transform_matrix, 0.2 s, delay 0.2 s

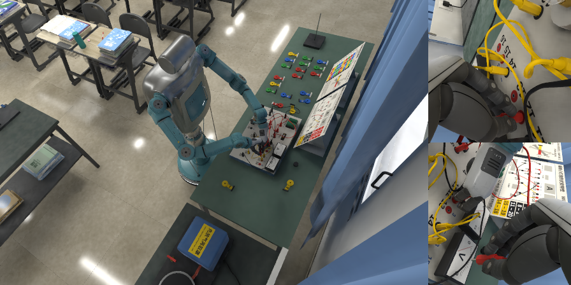R 612 -99 189, 44 -11 -89, 26 97 0, 5, tips 16 35 124, 24 54 125, 7 56 126. L 610 39 63, 45 11 -89, -26 97 -1, 2, tips 15 -36 124, 24 -49 125, 8 -56 126. Base. Camera 927 -857 1607, -35 41 -84, 86 49 -12
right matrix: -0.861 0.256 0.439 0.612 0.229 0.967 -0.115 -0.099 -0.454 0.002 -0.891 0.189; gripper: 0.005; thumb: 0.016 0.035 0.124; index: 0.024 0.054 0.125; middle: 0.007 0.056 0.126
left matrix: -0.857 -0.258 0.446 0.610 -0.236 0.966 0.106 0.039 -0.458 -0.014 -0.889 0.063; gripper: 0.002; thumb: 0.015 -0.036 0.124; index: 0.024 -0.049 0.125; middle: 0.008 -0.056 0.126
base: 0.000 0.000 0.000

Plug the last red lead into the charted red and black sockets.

right matrix: -0.862 0.256 0.438 0.613 0.228 0.967 -0.115 -0.099 -0.453 0.001 -0.891 0.188; gripper: 0.000; thumb: 0.016 0.046 0.121; index: 0.023 0.050 0.123; middle: 0.006 0.049 0.123
left matrix: -0.860 -0.261 0.439 0.610 -0.233 0.965 0.116 0.045 -0.454 -0.003 -0.891 0.049; gripper: 0.000; thumb: 0.018 -0.058 0.115; index: 0.021 -0.040 0.121; middle: 0.006 -0.042 0.119
